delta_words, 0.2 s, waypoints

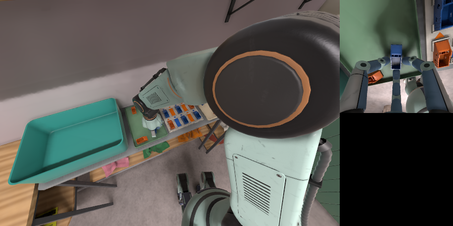R -86 566 272, 0 100 1, 92 0 -38, 29, tips 0 -25 147, 20 12 147, -17 10 147. Camera 592, 0 83 56, 100 0 0

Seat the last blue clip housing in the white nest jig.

R away 1 close 3t500500500i500500500m504497500
